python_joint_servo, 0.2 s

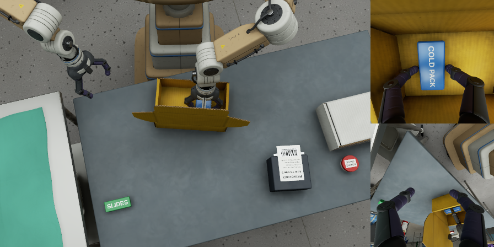R joints 110 55 -108 123 -66 4 15, 370 -266 145, 16 24 -96, -81 59 1, 74, tips 0 -46 146, 0 45 147. L joints 95 -1 -120 83 -59 -2 -100, 425 73 21, 17 -2 -99, -9 -100 0, 57, tips 0 36 146, 0 -37 147. Torso joints 515. Base. Camera 789 1 1280, -24 1 -97, 3 100 0
right.servo_j([1.925, 0.964, -1.886, 2.149, -1.144, 0.077, 0.259])
right.gripper.move(0.074)
right.move_thumb(0.000, -0.046, 0.146)
right.move_index(0.000, 0.045, 0.147)
left.servo_j([1.665, -0.025, -2.092, 1.442, -1.028, -0.033, -1.746])
left.gripper.move(0.057)
left.move_thumb(0.000, 0.036, 0.146)
left.move_index(0.000, -0.037, 0.147)
torso.move(0.515)
base.move(0.000, 0.000, 0.000)

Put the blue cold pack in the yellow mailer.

right.gripper.move(0.075)
right.move_index(0.000, 0.046, 0.147)
left.gripper.move(0.065)
left.move_thumb(0.000, 0.041, 0.146)
left.move_index(0.000, -0.040, 0.147)
